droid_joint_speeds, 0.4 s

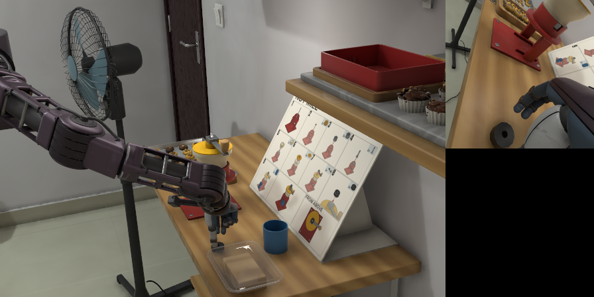R joints 60 59 -82 52 130 -58 -88, 501 -384 38, 0 0 -100, 50 87 0, 49, tips 13 8 105, 20 69 105, 5 70 105, -8 34 56, -18 32 50. Torso joints 721. Base. Camera 200 -1433 666, 28 89 -36, 95 -32 -6

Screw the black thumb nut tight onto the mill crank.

[-0.11, -0.13, 0.06, -0.22, 0.04, -0.01, -0.15, 0.71, 0.000, 0.017, 0.000, 0.000, -0.013, 0.000, 0.000, -0.016, 0.000, 0.000, 0.000, 0.000, 0.000, 0.000, 0.000, 0.000, 0.000, 0.000, 0.000]
